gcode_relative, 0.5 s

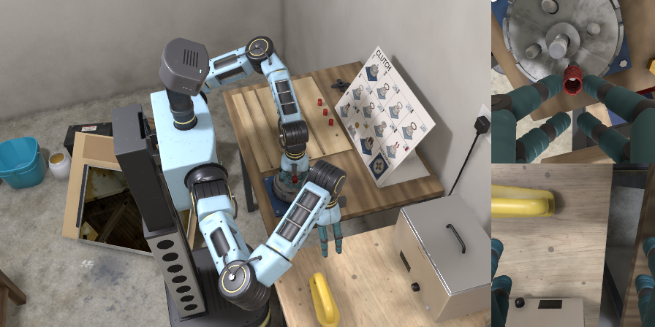R 340 -360 252, 0 0 -100, 0 100 0, 112, tips 19 -66 131, 19 66 131, -19 66 131, -19 -66 131. L 346 -89 126, -1 0 -100, 94 -34 0, 13, tips 18 14 131, 19 -15 131, -19 -10 129, -19 11 129. Base. Camera 70 -996 1335, 9 64 -76, 97 -23 -8

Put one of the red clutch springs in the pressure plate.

T2 G91 G1 X-0.4 Y0.4 Z-14.9 A0.0 B0.0 C0.0 S0.0
